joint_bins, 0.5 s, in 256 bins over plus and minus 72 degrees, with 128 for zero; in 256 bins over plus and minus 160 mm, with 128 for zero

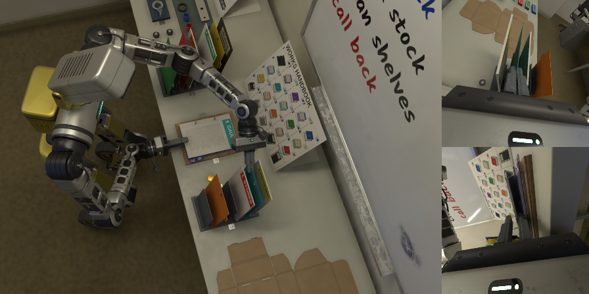R joints 23 19 -94 93 -73 -62 17, 371 59 38, 90 43 -5, -4 -2 -100, 13. L joints 75 8 -67 50 103 -53 -33, 625 -80 244, 22 -79 -57, -89 -40 21, 1. Torso joints 398. Base. Camera 501 -643 1916, 1 35 -94, 99 15 6

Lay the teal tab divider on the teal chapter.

126 134 127 133 124 126 129 26 131 134 130 135 128 124 133 0 128 128 128 128
